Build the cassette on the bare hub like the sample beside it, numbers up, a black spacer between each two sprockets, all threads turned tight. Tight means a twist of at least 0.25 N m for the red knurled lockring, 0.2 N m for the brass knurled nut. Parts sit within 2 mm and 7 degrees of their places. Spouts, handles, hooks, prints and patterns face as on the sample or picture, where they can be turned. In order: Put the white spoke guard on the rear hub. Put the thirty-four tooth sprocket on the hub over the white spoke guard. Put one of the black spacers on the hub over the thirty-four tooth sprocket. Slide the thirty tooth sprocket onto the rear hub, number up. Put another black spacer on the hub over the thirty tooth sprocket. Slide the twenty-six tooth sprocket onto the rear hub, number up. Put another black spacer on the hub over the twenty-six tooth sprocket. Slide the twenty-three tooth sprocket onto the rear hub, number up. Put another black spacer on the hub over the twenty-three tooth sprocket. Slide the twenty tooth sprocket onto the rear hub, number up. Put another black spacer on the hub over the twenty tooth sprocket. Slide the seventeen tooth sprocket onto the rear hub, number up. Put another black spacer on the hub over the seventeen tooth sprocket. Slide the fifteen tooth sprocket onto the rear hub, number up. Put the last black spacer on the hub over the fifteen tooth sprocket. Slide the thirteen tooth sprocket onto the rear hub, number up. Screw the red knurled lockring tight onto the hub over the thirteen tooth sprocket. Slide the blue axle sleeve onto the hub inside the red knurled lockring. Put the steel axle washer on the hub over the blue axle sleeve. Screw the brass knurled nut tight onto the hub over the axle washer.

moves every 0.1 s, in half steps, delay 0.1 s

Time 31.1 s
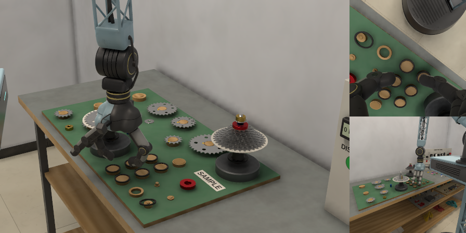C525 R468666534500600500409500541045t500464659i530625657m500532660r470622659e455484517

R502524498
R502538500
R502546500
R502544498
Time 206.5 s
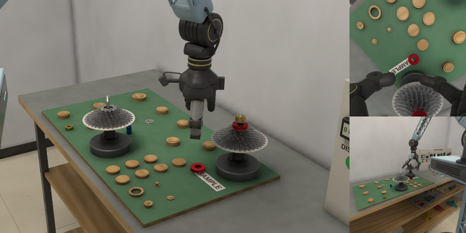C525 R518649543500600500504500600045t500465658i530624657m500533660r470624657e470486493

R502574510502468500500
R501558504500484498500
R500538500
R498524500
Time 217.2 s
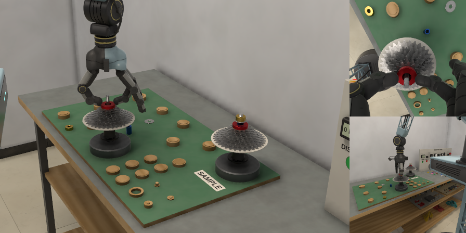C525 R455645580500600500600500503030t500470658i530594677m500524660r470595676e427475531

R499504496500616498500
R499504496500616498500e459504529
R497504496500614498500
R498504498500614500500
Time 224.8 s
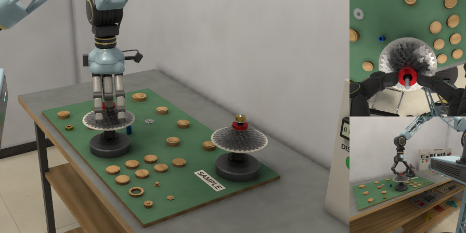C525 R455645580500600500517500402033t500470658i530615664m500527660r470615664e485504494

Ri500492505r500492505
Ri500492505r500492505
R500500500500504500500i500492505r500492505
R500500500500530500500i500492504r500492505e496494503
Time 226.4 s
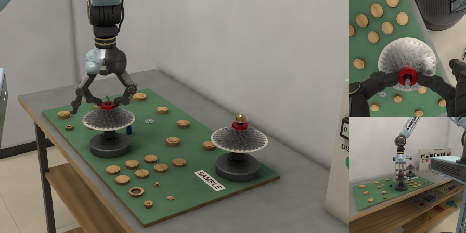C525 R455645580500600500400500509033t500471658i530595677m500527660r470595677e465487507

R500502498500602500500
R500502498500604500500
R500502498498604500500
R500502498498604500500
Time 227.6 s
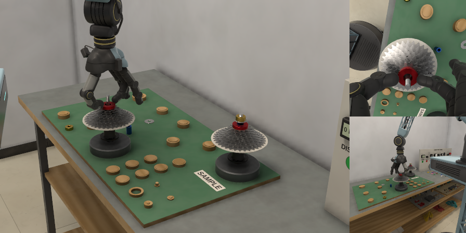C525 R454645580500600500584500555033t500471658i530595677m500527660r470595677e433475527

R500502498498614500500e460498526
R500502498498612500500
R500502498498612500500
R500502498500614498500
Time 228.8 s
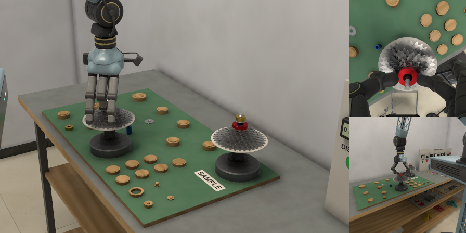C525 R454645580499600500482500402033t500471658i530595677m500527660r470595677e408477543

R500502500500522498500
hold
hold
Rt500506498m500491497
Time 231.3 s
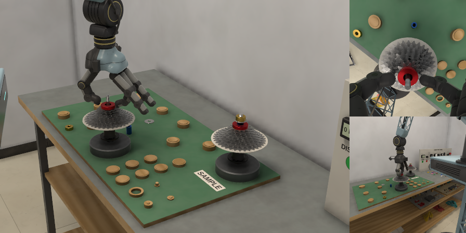C525 R454645580500600500598500480045t500465658i530624658m500533660r470624657e423475534

R498500500500388500500
R498500498500388502500
R502500498500388502500e556506464
R502500498502388502500
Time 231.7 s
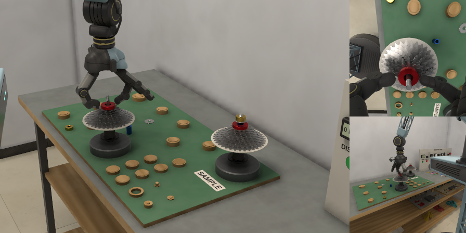C525 R454645580500600500581500558045t500465658i530623658m500533660r470624657e431475529

R500500498502386502500
R500500498500386502500
R502500500500388500500
R502500500502390500500
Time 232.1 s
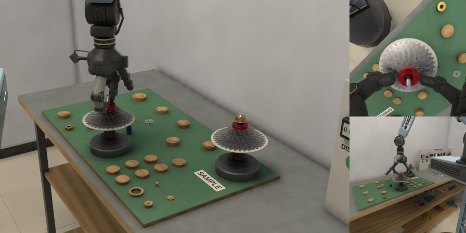C525 R454645580500600500511500599045t500465658i530623658m500533660r470624657e442477522

R500500498502392502500
R500500498500394502500
R502500500500396500500
R502500500502398500500
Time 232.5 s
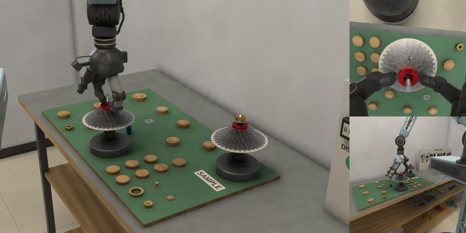C525 R455645580500600500437500578045t500465658i530623658m500533660r470624657e452480515

R500500500502398500500
R502500500500400500500
R502500500500400500500
R502500502500402500500
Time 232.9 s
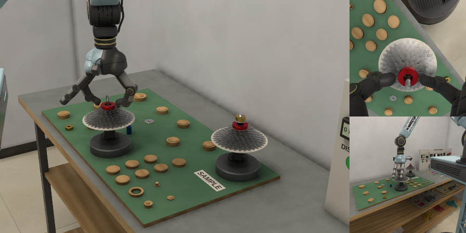C525 R455645580500600500401500514045t500465658i530623658m500533660r470624657e462485509

R500500500502404502500
R500500500502406502500
R500500500502406500500
R500502500500406500500e544538475
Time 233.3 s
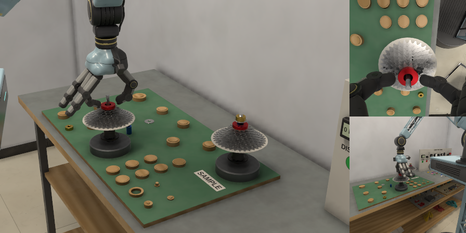C525 R455645580500600500416500446045t500465658i530623658m500533660r470624657e471491503

R498502500500406500500
R502500500502408500500
R500500500502410500500
R498500500502414500500
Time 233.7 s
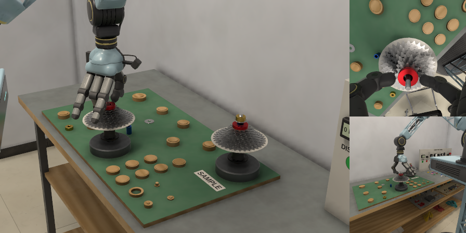C525 R455645580500600500469500405045t500465658i530623658m500533660r470624657e480499498

R500500502502420500500
R500500500500444500500e522526487
R500500500500476500500
hold
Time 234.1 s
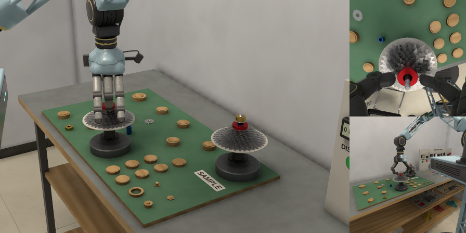C525 R455645580500600500517500401045t500465658i530623658m500533660r470624657e485505494

R500500498500500500500
R500500498
Rt500499500
Rt500502500m500496500
Rt500506500m500493500
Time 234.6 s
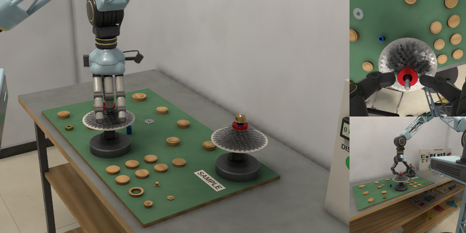C525 R455646580500600500518500402045t500464658i530623658m500533660r470624657e486505494

Rt500509500m500490500
Rt500511500m500490500
Rt500499500i500501499m500499499
Rt500501498i500499501m500495497r500496504
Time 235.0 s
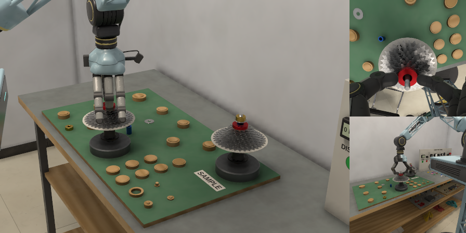C525 R455645580500600500517500402034t500470658i530623658m500528661r470624657e486505494

Ri500496503m500494496r500493506
Rt500503499i500495504m500494498r500493506
Rm500495499
Ri500495504r500496503
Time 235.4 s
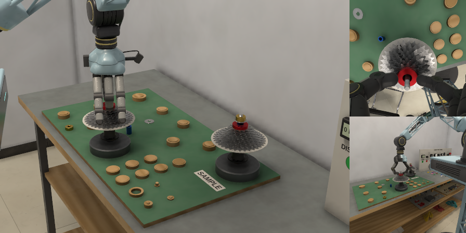C525 R455646580500600500517500402034t500470658i530619662m500527659r470619662e486505494

hold
R500500500500524500500i500496503r500497502
R500500500500556500500i500498501r500497502
R500500500500578500500
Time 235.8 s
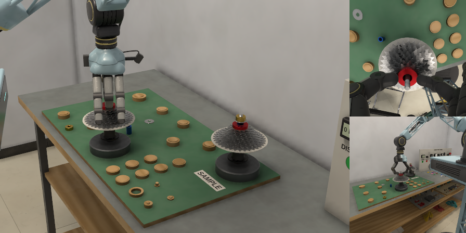C525 R455645580500600500511500401034t500470658i530614665m500527660r470615665e485505494

R500500500498586500500i500498501r500497502e471470520
R500500500498590500500
R500502500498592500500
R500502500500594500500i500498501r500498501e464468526
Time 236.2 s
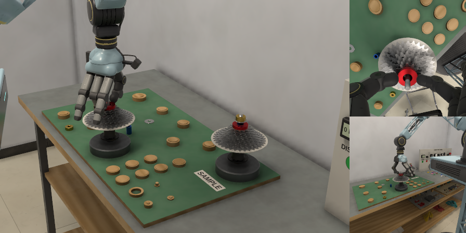C525 R455645580500600500453500412033t500471658i530612667m500527660r470612667e479498498

R500502500500594498500t500503498i500497502m500494498r500498501
R500500500498594500500t500501499m500496499r500498501
R500500500498596500500i500500501r500501500
R500500500498598500500t500502499r500501500
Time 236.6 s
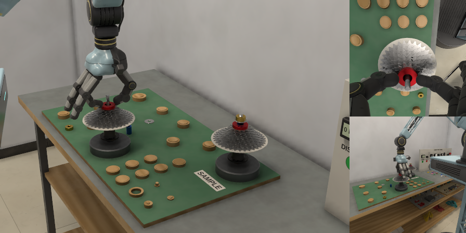C525 R455645579500600500408500462031t500471657i530610668m500526659r470609668e471491503

R500500500498598498500i500498501m500495499r500499501e457474529
R500502502500600498500t500503499i500501499m500493499r500498501
R502502500500602500500t500504498i500501499m500493498r500498501
R502500500498604500500i500497502m500492498r500497502
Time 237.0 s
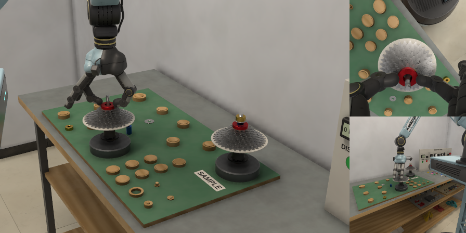C525 R455645580500600500405500532031t500471657i530609669m500526659r470609669e461485509

R502502500498604500500t500505498r500495503
R502502500498604498500i500495503m500491497
R502502500498606498500i500496502m500490497r500496502
R502502500498610500500t500506498i500496502m500489497r500495502
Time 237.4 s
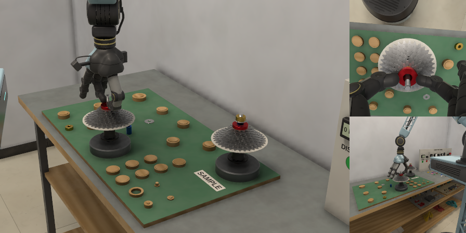C525 R454645580500600500453500588031t500472657i530606671m500526659r470605672e451480516

R502502498498612500500i500495503r500495503
R502502498498612500500t500506497i500494503r500494503
R502502498498614498500
R502502498498614498500e455492529
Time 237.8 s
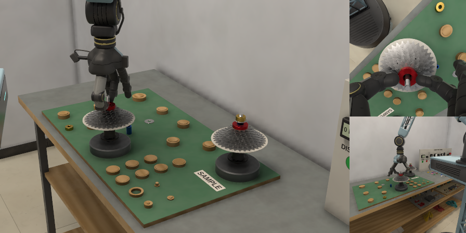C525 R454645580499600500532500595031t500472658i530601674m500526660r470599675e441477522

R501502496498614500500i500496501r500498501
R501502496498614500500
R501502496498614500500
R499502496498612498500
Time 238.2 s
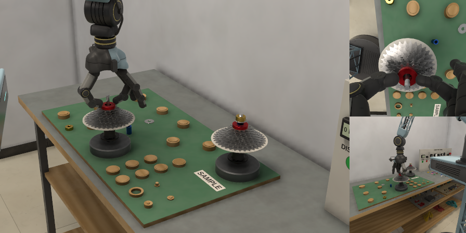C525 R454645581500600500595500530031t500471658i530595676m500525660r470596676e430475530

R499502496500612498500
R499504496500614500500
R500504498498614500500
R500502498498614500500
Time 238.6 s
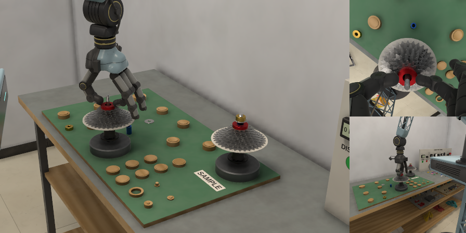C525 R454645580500600501591500459031t500471658i530595676m500525660r470595676e422475534

R498502498498612500500
R498504498500612500500e459506529
R498504500500614498500
R500502500500606498500
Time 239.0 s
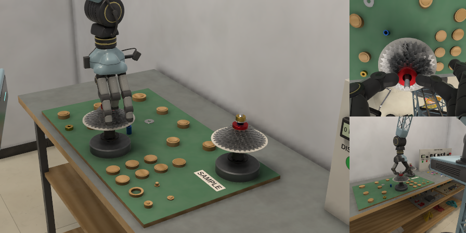C525 R454645580500600500532501405031t500471658i530595676m500525660r470595676e413476540

R500502500500590500500
R500502500500562500500
R500502502500528500500
hold
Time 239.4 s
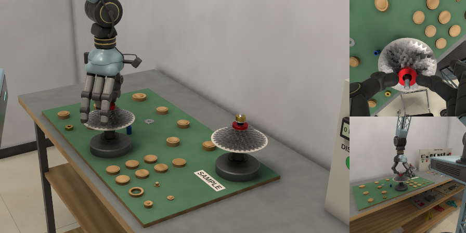C525 R454645580500600500468500405031t500471658i530595676m500525660r470595676e405478545

hold
Rt500505498m500493498
Rt500501499m500498499
Rt500499500m500500501
Rm500501500
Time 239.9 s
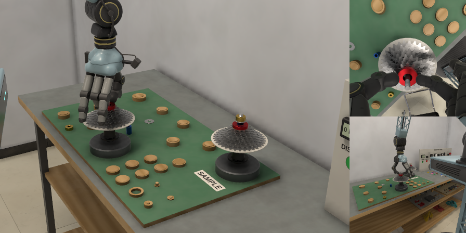C525 R454645580500600500465500406032t500471658i530595676m500527660r470595676e405478545

Rt500498500
Rt500498500m500501500
Rt500496500i500502499m500504500r500502499
R500502498t500494500i500512494m500507500r500512494
Ri500520489m500507500r500517491
Ri500517490m500503500r500520487
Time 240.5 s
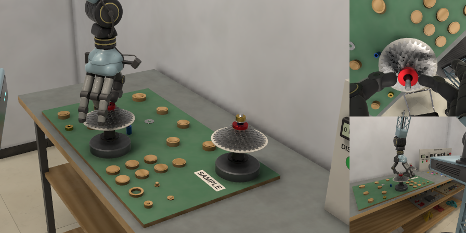C525 R454646580500600500466500406042t500467657i530602672m500532660r470602673e405478545

Ri500514491r500516488
Ri500511492r500509492
R500500500500492500500i500509493r500507494
R500500500500464500500
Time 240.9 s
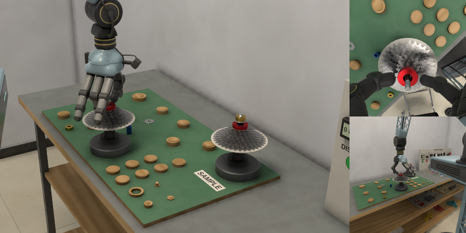C525 R454646580500600500466500406046t500465657i530621660m500533660r470620661e405478545

R500498500500434500500r500504497
R500498500500408500500i500501499
R498498500500394500500e549490470
R498500500500388502500
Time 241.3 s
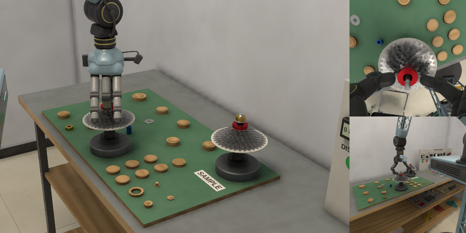C525 R454645580500600500518500402046t500464657i530624658m500533660r470625657e410477542

R500500500500386502500
R500500500500386502500
R498500500500388500500
R500500498500388500500
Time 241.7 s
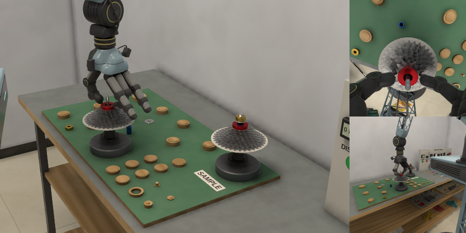C525 R454646580500600500585500447046t500464657i530624657m500533660r470625657e420475536

R500500498500388502500
R500498498500388502500
R500498498502388502500
R498500498502388502500
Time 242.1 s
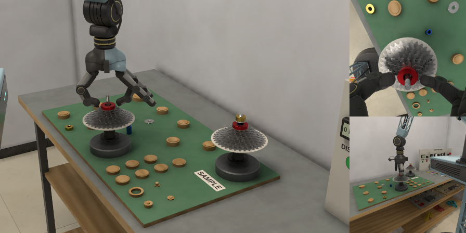C525 R454645580500600500596500527046t500464657i530624657m500533660r470625657e429475531

R500500498500388502500
R502500498500388500500
R502500500500388500500
R500500498500388502500
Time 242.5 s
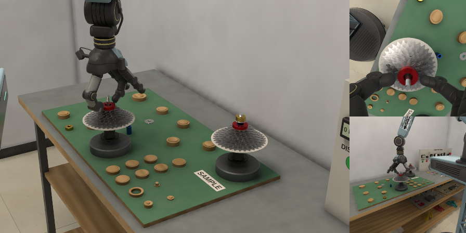C525 R454645580501600500545500589046t500464657i530624657m500533660r470625657e438476525

R500500498500388502500
R502500500502390502500
R502500500502392500500
R502502500500394500500
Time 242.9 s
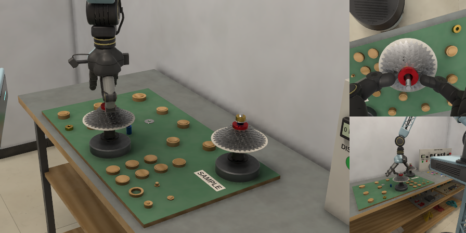C525 R454645580500600500466500594046t500464657i530624657m500533660r470625657e448479518

R500500498500396500500e554524465
R500500500500398502500
R502500500502398502500
R502500500502400500500
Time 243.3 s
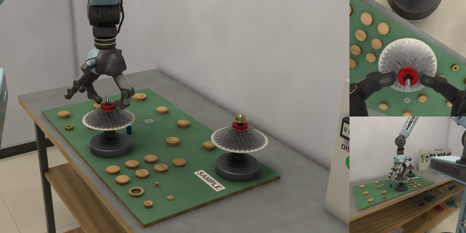C525 R455645580500600500410500544046t500464657i530624657m500533660r470625657e459484511

R500500500502402500500
R500500500500402500500
R502502500500404500500
R500502500500406500500
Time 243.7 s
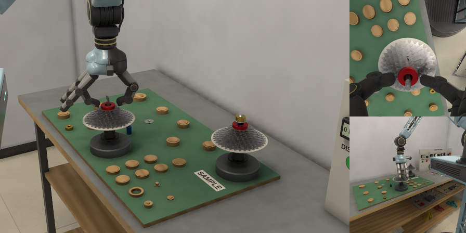C525 R455646580500600500406500465046t500464657i530624657m500533660r470625657e471491504

R500500500502406500500
R500498502502406500500
R500500500500408500500
R498500500500408500500e540540476
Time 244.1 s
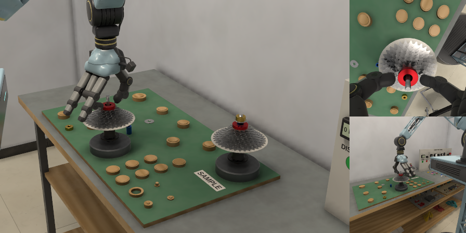C525 R455645580500600500443500418046t500464657i530624657m500533660r470625657e477496500

R500500500502410502500
R500500500502414502500
R500500500500424500500
R498502500500454498500
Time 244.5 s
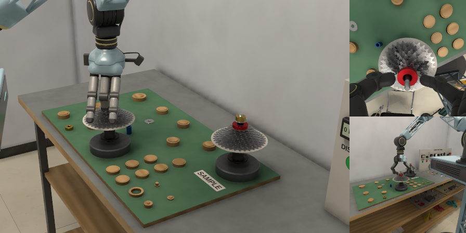C525 R455646580500600500504500400046t500464657i530624657m500533660r470625657e485504495

R498502500500484500500
R500500500
hold
hold
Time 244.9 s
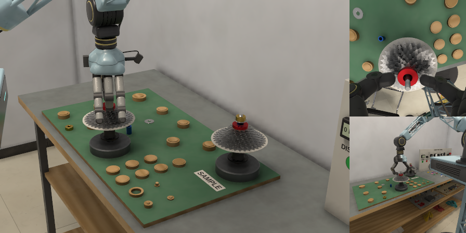C525 R455646580500600500517500402046t500464657i530624657m500533660r470625657e486506494

hold
Rm500499500
Rt500504500m500495500
Rt500507500m500492500
Rt500510500m500490500
Rt500511500m500490500
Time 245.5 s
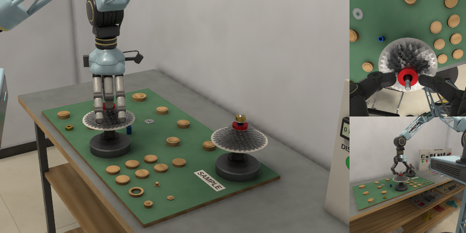C525 R455646580500600500517500401039t500467657i530624657m500529660r470625657e486506494

Rt500500499i500499501m500497498r500499501
Rt500501498i500496504m500495497r500497503
Rt500504498i500494505m500491496r500495504
R500500500i500495504m500492497r500495504
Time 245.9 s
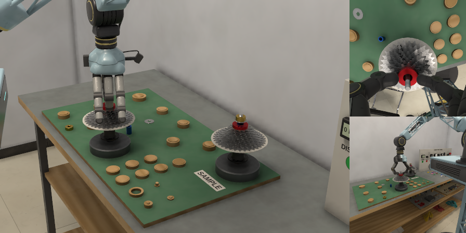C525 R455646580500600500517500401033t500470658i530624658m500527660r470624658e486506494

Rt500505498i500497502m500491497r500495504
Rt500505498r500493505
R500500500500504500500t500506498i500502498m500490496r500493505
R500500500500530500500i500503498m500489495r500494504
